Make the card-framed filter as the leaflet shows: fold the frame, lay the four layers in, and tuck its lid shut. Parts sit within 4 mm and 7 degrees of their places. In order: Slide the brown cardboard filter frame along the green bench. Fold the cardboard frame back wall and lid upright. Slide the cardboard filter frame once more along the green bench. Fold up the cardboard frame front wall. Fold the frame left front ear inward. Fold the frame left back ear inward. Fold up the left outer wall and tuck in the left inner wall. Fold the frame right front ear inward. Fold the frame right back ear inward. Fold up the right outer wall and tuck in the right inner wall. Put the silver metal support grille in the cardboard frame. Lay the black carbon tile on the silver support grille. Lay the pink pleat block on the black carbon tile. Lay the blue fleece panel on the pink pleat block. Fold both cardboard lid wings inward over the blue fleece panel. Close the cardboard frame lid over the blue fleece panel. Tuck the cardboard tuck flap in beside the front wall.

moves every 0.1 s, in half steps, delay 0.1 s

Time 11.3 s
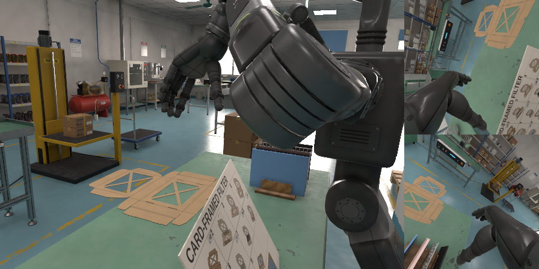C513 R561494566500600500413500549096t515488623i521606624m504606625r487607622l472604602e634501568 L495520387494591459575477438096t515512623i521394624m504394625r487393622l472396602e523505321

B537496538
L506498492 B525497526
B511499511
hold
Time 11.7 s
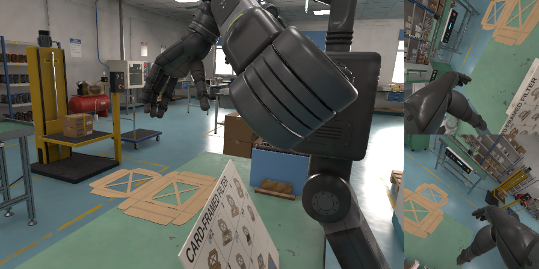C513 R541493569501600500409501542096t515488623i521606624m504606625r487607622l472604602e615501577 L490520385498591459580477444096t515512623i521394624m504394625r487393622l472396602e523505322

hold
hold
hold
hold
